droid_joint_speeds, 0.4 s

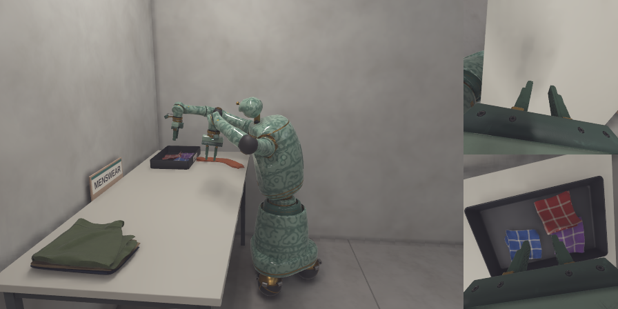R joints 134 28 -103 57 -119 114 -3, 714 -273 949, 16 -10 -98, -14 -99 8, 44. L joints 144 67 -93 125 153 -125 10, 459 286 951, 13 0 -99, 99 -5 13, 32. Torso joints 121. Base. Camera 419 2079 1436, -4 -97 -25, -100 4 0

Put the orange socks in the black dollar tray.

[0.04, 0.13, 0.02, 0.28, 0.02, 0.02, 0.05, 0.60, 0.00, 0.00, 0.00, 0.00, 0.00, 0.00, 0.00, 0.71, 0.000, 0.000, 0.000, 0.000]
